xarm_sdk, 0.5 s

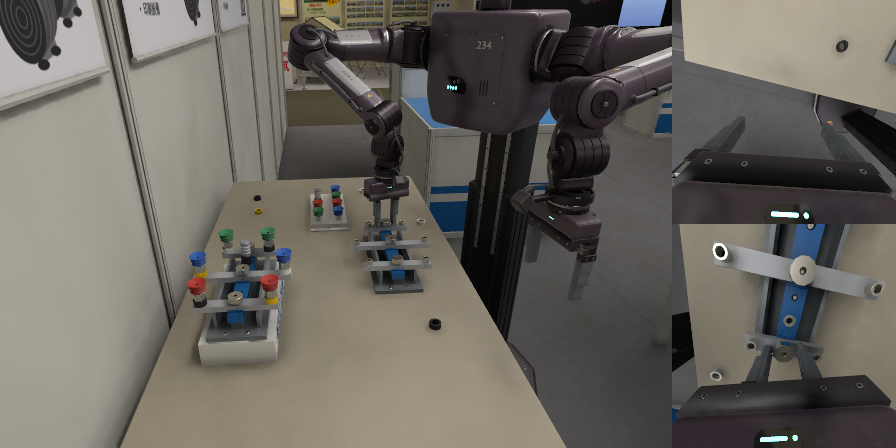R 293 -114 74, -1 -1 -100, 91 -41 0, 35. L 436 383 190, 0 0 -100, -52 -86 0, 110. Base. Camera 1149 624 609, -61 -66 -44, -73 68 -2
right.set_servo_cartesian([292.5, -114.1, 73.7, -179.8, 0.5, 66.0])
right.set_gripper_position(272)
left.set_servo_cartesian([435.9, 383.3, 190.0, 179.9, 0.0, -31.2])
left.set_gripper_position(850)
base.move(0.0, 0.0, 0.0)

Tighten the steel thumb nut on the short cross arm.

right.set_servo_cartesian([291.8, -113.9, 72.9, -179.7, 0.8, 63.6])
right.set_gripper_position(2)
left.set_servo_cartesian([435.9, 382.9, 190.2, 180.0, 0.0, -31.2])
base.move(0.0, 0.1, 0.0)
